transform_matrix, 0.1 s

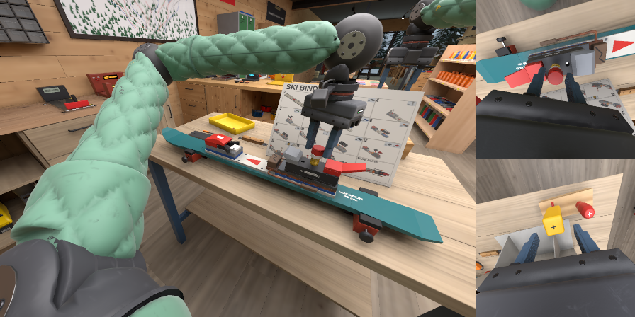R 972 -91 1116, -1 0 -100, 5 -100 0, 68. L 537 67 1024, 0 -1 -100, 43 90 -1, 39. Base. Camera 137 49 1222, 70 45 -55, 54 -84 0
right matrix: 0.999 0.054 -0.006 0.972 0.054 -0.999 -0.001 -0.091 -0.006 0.000 -1.000 1.116; gripper: 0.068
left matrix: -0.901 0.433 -0.005 0.537 0.433 0.901 -0.005 0.067 0.002 -0.006 -1.000 1.024; gripper: 0.039
base: 0.000 0.000 0.000

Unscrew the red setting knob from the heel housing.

right matrix: 0.999 0.054 -0.007 0.972 0.054 -0.999 -0.001 -0.090 -0.007 0.001 -1.000 1.115
left matrix: -0.641 0.768 -0.007 0.538 0.768 0.641 -0.004 0.066 0.002 -0.008 -1.000 1.024; gripper: 0.020
